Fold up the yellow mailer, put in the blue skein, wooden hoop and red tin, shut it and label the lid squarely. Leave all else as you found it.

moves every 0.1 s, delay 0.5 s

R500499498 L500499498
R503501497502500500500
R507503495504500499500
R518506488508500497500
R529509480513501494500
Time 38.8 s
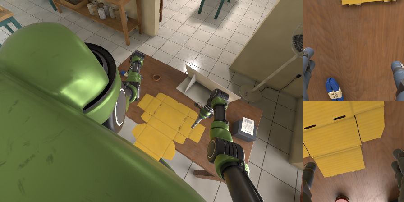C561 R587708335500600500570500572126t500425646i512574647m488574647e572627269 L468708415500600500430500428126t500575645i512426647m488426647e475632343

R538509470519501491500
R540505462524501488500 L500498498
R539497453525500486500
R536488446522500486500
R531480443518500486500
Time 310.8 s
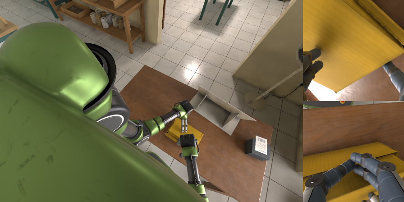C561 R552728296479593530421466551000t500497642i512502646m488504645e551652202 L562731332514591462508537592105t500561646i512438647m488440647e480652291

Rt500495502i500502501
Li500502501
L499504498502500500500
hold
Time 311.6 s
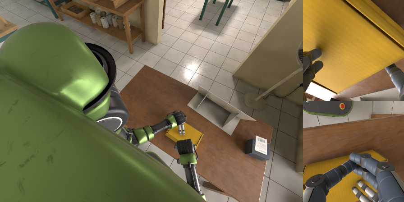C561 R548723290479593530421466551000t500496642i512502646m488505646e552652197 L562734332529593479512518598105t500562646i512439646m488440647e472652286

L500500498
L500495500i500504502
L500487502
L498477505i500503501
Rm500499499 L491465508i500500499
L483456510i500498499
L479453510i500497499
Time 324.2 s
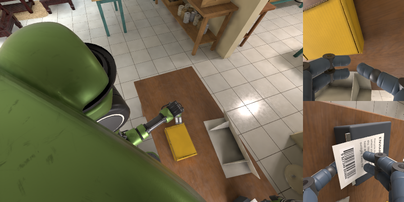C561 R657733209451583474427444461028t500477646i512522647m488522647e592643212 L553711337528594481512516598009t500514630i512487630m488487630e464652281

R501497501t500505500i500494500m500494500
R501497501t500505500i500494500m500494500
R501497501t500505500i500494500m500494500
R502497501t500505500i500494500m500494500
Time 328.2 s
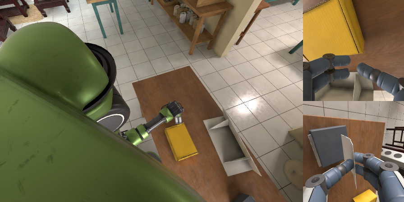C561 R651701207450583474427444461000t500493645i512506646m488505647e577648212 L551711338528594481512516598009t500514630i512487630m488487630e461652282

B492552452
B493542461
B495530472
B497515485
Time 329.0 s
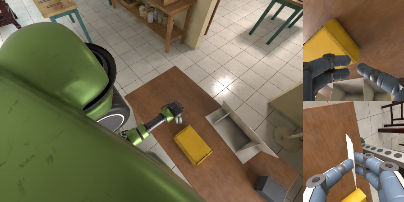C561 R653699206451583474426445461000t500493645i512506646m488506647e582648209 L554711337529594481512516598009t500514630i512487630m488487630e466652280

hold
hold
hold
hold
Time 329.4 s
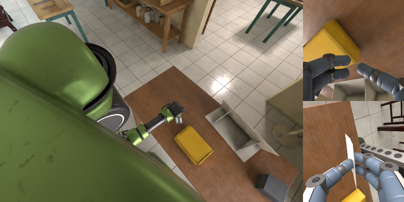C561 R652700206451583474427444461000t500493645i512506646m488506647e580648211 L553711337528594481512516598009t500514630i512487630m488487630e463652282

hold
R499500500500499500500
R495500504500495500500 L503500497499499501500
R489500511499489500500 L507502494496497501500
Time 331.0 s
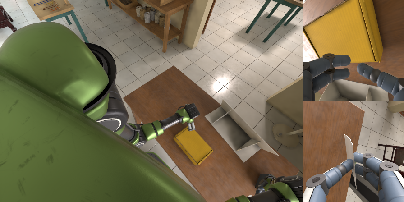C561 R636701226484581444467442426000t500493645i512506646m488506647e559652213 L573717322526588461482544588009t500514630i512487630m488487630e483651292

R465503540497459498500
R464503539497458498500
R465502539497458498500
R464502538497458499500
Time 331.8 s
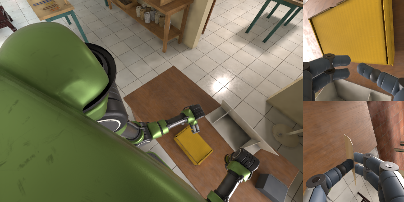C561 R616703251539576448532435431000t500493645i512506646m488506647e545652202 L576718319526587457477549584009t500514630i512487630m488487630e488651293

R466503537497458498500
R466503537497458497500
R466503537497458497500
R467502537497458497500
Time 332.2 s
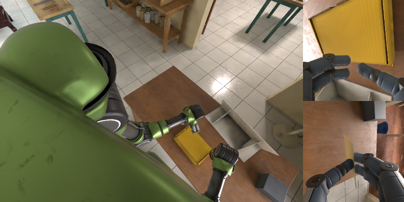C561 R607703264560573467557432454000t500493645i512506646m488506647e545651196 L576718319526587457477548584009t500514630i512487630m488487630e488651293

R467502538497458497500
R467503537497458497500
R468503537497459497500
R469503535497460497500
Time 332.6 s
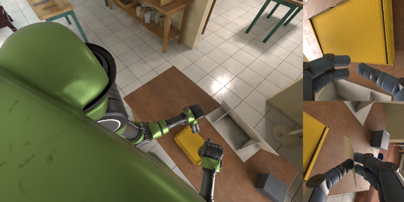C561 R597704276571570494568429484000t500493645i512506646m488506647e547651193 L576718319526587457477548584009t500514630i512487630m488487630e488651293

R474501530498466498500
R480501523498474498500
R487500514499484499500
hold
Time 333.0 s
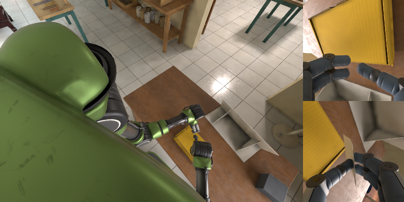C561 R587705288570568523566427517000t500493645i512506646m488506647e549651193 L577718319526587457477548584009t500514630i512487630m488487630e488651293

hold
hold
hold
hold
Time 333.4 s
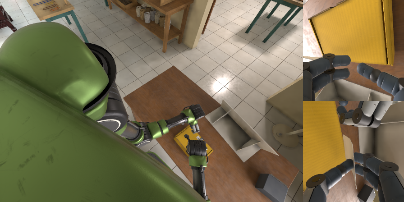C561 R580706297561567542555426538000t500493645i512506646m488506647e550651194 L577718319526587457477549584009t500514630i512487630m488487630e488651293

R500500500
hold
R500505500
R500511501500499500500
R501519501
R501525501
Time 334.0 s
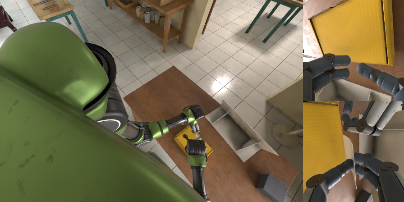C561 R579706298560567544554426540000t500493645i512506646m488506647e550651194 L576718319526587457477549584009t500514630i512487630m488487630e488651293

R497526498501500499500
R493525495501500498500
R489523492502500497500
R487521490503499496500
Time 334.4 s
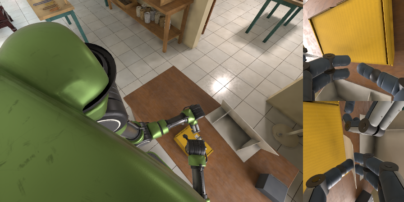C561 R580709298560567544554426540000t500493645i512506646m488506647e550651195 L577718319526587457477549584009t500514630i512487630m488487630e488651293

R486521489503500496500 L502501495
R486522490504500496500 L506503490
R488523491504500495500 L513507479
R490524492504500495500 L520510469
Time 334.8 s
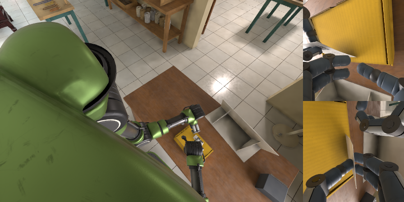C561 R579716297561566545553425539000t500493645i512506646m488506647e550651194 L576718319526587457477549584009t500514630i512487630m488487630e488651293

R492523493504499495500 L525513461
R493519494 L528515458
R495513496502500498500 L524520463
R497507498501500499500 L518526471
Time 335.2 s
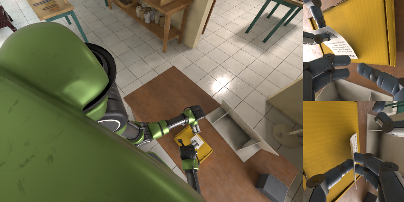C561 R575723295564561547549421536000t500493645i512506646m488506647e552651192 L578719317526587457477548584009t500514630i512487630m488487630e489651293

L510529482
L504528490
L501523496
L500517499
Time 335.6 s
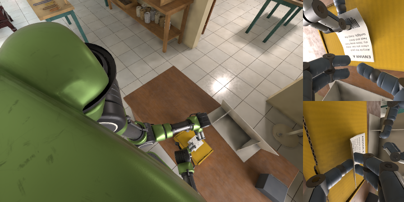C561 R573729293566557549545418534000t500493645i512506646m488506647e553651192 L586723305526587457477548584009t500514630i512487630m488487630e494649292

hold
hold
L499503499
Lt500504502
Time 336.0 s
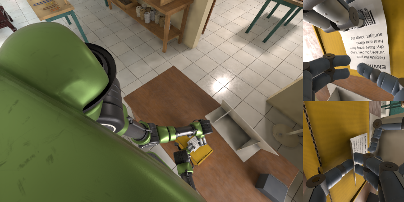C561 R573730293566556550545417534000t500493645i512506646m488506647e553651192 L589732301526587457477549584009t500514630i512487630m488487630e498648292

Lt500505503
hold
Lt500506504
Lt500507504
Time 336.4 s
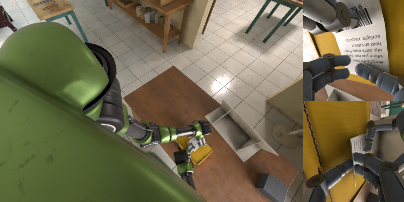C561 R573730293566556550545417534000t500493645i512506646m488506647e553651192 L589734301526587457477548584006t500511627i512487630m488487630e499648292

Lt500507505
R500500499 Lt500508505
Lt500508505
Lt500508505
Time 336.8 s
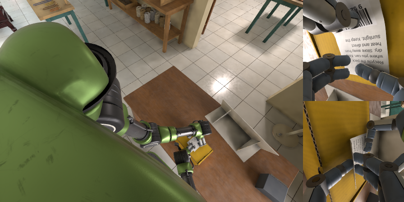C561 R573730293566556550545417534000t500493645i512506646m488506647e553651193 L589734301526587458477548585006t500511627i512487630m488487630e500648293

Lt500509505
Lt500509505
Lt500509506
Lt500510506
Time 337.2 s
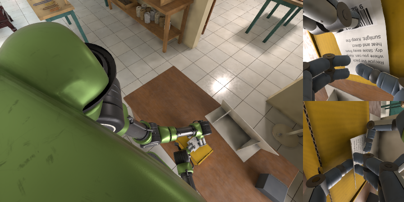C561 R573730293566556550545417534000t500493645i512506646m488506647e553651193 L589734301526587458477548585007t500512628i512487630m488487630e500648293

R500499500t500503498i500496498m500495498
R500498500t500501500i500499500m500499500 Lt500510506
R501497501t500498500i500502500m500502500
R501496501t500497500i500503500m500503500 Lt500510506
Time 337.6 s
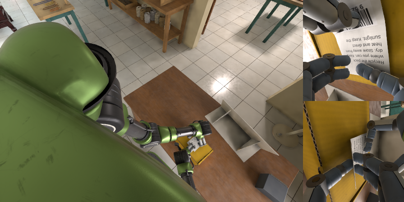C561 R573730293566556550545417534000t500493645i512506646m488506647e553651193 L589734301526587458477548585008t500513628i512487630m488487630e500648293

R502496502t500496500i500504500m500504500 Lt500511505
R502495502t500491500i500508500m500509500 Lt500511505
R502496502t500487500i500510500m500511500
R502496502t500487500
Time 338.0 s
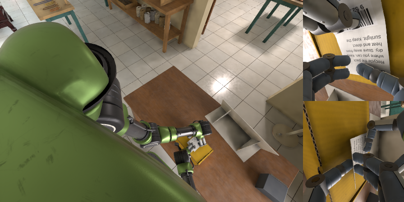C561 R573730293566556550545417534000t500492645i512506647m488506647e553651193 L590733301526587458477548585008t500513629i512487630m488487630e500648293

R501497501t500490500i500506500 Lt500511506
Rt500494500 L499505500
L500505501
R499500499t500497501
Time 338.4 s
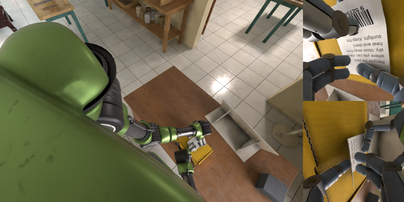C561 R574729294566556550545417534013t500484645i512513646m488514647e553651193 L590733301526587458477548585009t500513629i512487630m488487630e500648293

Rt500498501 L501505502t500512506
R498500499
Rt500499501 L502504502
Rt500500501 L502504502t500513506
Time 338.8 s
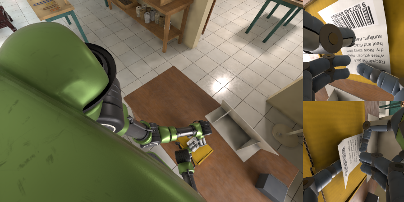C561 R574728294566556550545417533025t500476645i512519646m488519647e553651193 L590733301526587458477548585008t500513629i512487630m488487630e500648293

R498500499 L502504502
L502504502
R498500499t500500501 L502505502t500513506
Rt500501500 L502505502
L502505502t500514506
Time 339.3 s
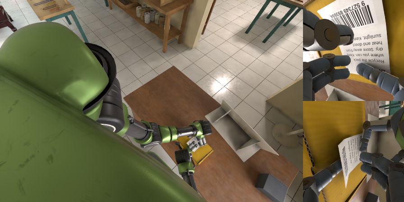C561 R574728294566556550545417533025t500477646i512519646m488519647e553651193 L590733302526587458477548585008t500513629i512487630m488487630e501648293

R499500499
L502505502
R499500499t500501499 L502505502
hold
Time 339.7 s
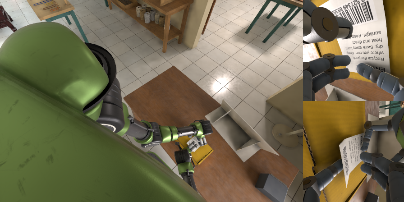C561 R574728294566556550545417533024t500478646i512519646m488519647e554651192 L591733302526587458477548585009t500513629i512487630m488487630e502647293

R499500499
Rt500501499 Lt500514507
Lt500515507
hold
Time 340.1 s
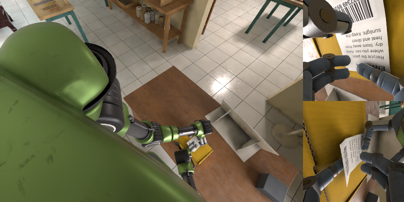C561 R574728294566556550545417533024t500478646i512519646m488519647e554651192 L591733303526587458477548585009t500513629i512487630m488487630e502647294

hold
R497499499t500501500 L500505501
R495499497
R491498494 Lt500515507
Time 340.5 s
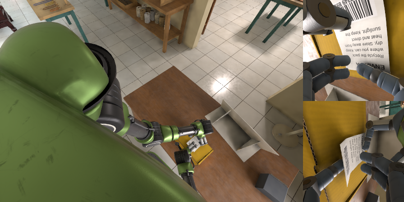C561 R573728294566556550545417533023t500479646i512519646m488519647e554651192 L592733303526587458477548585009t500513629i512487630m488487630e503647294

R488497491
R485494485 L497505499
R484490477 L494505497
R489482465 L490505493
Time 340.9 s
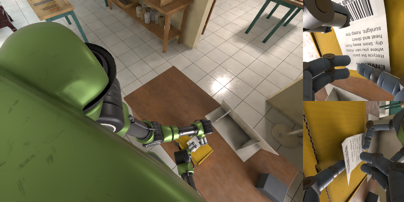C561 R573728293566556550545417533022t500480645i512519646m488519647e554651192 L592733303526587458477548585009t500514629i512487630m488487630e503647294

R497473455 L485505490499500500500
R503468449 L480506487
R506467450 L476507485t500512506
R505473459 L474507483t500511506
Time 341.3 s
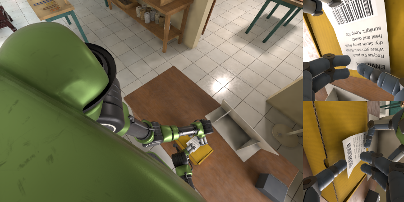C561 R569726289566556550545417534022t500480645i512519646m488519647e556650188 L592733303526587458477548585010t500515630i512487630m488487630e502647293

R504480470 L472507481
R502489483 L471507481t500509505
R501494492 L470508480
L469508480t500508505
